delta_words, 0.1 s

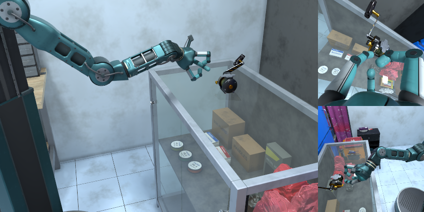R 189 474 1269, 82 53 21, 24 0 -97, 10, tips 0 0 153, 17 10 113, -17 10 113. Camera 1537, -2 45 89, 100 4 0

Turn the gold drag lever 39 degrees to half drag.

R left 31 up 28 near 2 tipaway 0 open 1t500500500i500500500m500500500
